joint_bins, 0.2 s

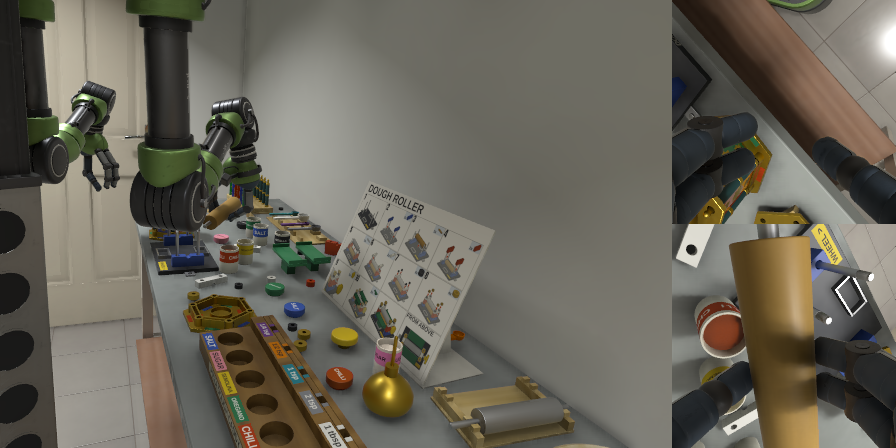R joints -30 -3 121 -17 -111 -90, 391 -16 160, -5 43 -90, -41 81 41, 30, tips 0 -24 144, 12 23 146, -12 23 146. L joints 39 -6 123 -18 -106 -125, 335 412 151, 6 -34 -94, -16 92 -34, 32, tips 0 25 145, 12 -24 147, -12 -24 147. Torso joints 761. Base. Camera -379 -850 456, 81 53 -26, 57 -82 10

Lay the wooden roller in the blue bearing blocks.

101 153 100 119 130 101 30 128 128 128 128 128 128 128 128 128 128 128 128 128 128 128 64 128 128 128 128 128 128 128 128 128 128 128 128 128
